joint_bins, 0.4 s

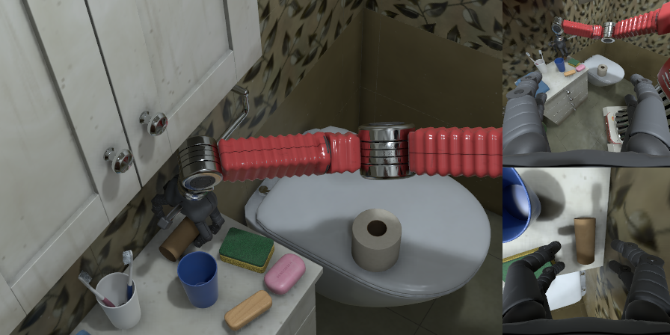R joints 64 36 -29 58 34 -90 45, 693 -499 290, 21 -20 -96, 68 -68 28, 74, tips 18 -45 146, 18 45 147, -18 45 146, -18 -45 146. L joints 61 36 -18 114 -73 85 -117, 472 88 606, 0 -90 -43, -100 2 -5, 126, tips 18 74 147, 18 -74 147, -18 -74 147, -18 74 147. Torso joints 288. Camera 638 432 1614, -6 -61 -79, -98 18 -7

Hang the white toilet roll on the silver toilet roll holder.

71 166 159 229 158 127 175 219 128 117 128 128 139 128 128 139 128 128 117 128 129 128 128 128 128 128 128 255 128 128 128 128 128 128 128 128 128 128 128 128 127
